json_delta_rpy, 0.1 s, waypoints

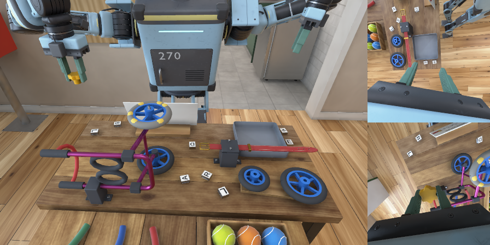R 420 -316 1120, 1 0 -100, 14 99 0, 36. L 286 393 1160, 7 -21 -98, -93 34 -14, 55. Base. Camera 1026 21 1407, -80 -1 -61, -1 100 -1

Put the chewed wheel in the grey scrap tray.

{"right": {"position": {"x": 0.0, "y": 0.3, "z": 0.3}, "grip": 0.01}, "left": {"position": {"x": -6.7, "y": -5.8, "z": -5.8}, "rotation": {"roll": -2.5, "pitch": 1.7, "yaw": 6.0}}, "base": {"forward": -0.5, "left": -0.2, "turn_left": 0.0}}
